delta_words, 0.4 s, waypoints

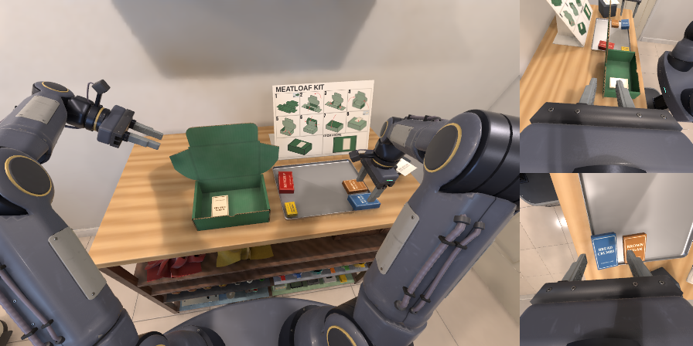R 348 531 424, 0 100 1, -9 -1 100, 74. L -291 363 463, 82 57 10, 14 -2 -99, 35. Base. Head -8 47. Camera 623, 0 73 68, 100 0 0

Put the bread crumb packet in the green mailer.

R right 18 down 1 ccw 2 L right 0 B500500500
